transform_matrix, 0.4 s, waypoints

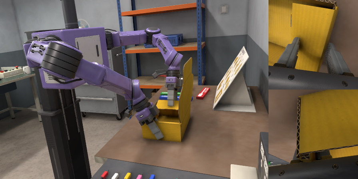R 479 -120 25, 49 0 -87, 0 100 0, 14. L 480 98 76, 0 -32 -95, 0 95 -32, 55. Base. Camera 729 -882 443, -39 88 -27, 92 38 -9
right matrix: -0.872 -0.004 0.490 0.479 -0.002 1.000 0.004 -0.120 -0.490 0.003 -0.872 0.025; gripper: 0.014
left matrix: -1.000 -0.005 0.001 0.480 -0.005 0.947 -0.323 0.098 0.000 -0.323 -0.947 0.076; gripper: 0.055
base: 0.000 0.000 0.000

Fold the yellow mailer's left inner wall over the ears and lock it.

right matrix: -0.865 -0.003 0.502 0.482 -0.001 1.000 0.004 -0.121 -0.502 0.003 -0.865 0.018; gripper: 0.010
left matrix: -1.000 -0.004 0.001 0.482 -0.004 1.000 -0.017 0.094 -0.001 -0.017 -1.000 0.058
